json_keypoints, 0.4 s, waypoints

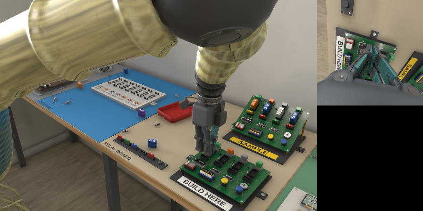R 603 -409 66, 0 0 -100, 99 10 0, 4. Base. Camera 55 -838 556, 58 67 -46, 76 -65 0
{"arm": {"points": [602.9, -408.4, 186.3, 591.4, -409.8, 66.3, 615.2, -407.3, 66.3]}, "base": [0.0, 0.0, 0.000]}

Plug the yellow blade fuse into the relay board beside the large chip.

{"arm": {"points": [602.6, -408.8, 182.3, 593.1, -409.6, 62.2, 613.5, -407.5, 62.4]}, "base": [0.5, 0.0, 0.000]}
